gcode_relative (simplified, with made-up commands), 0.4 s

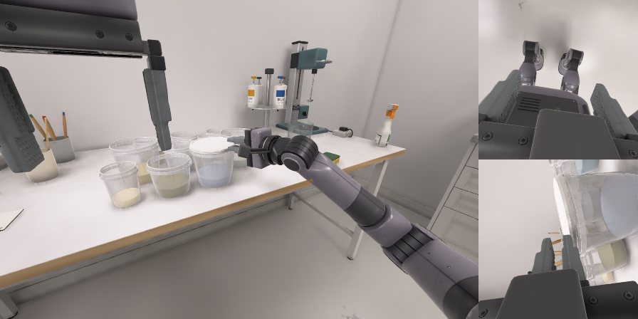R 598 -262 160, 95 28 -13, -12 -3 -99, 14. L 342 -5 274, 0 0 -100, 0 -100 0, 94. Camera 141 -43 326, 82 -42 -39, -46 -89 0

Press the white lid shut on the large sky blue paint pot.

T1 G91 G1 X-3.4 Y-0.8 Z0.7
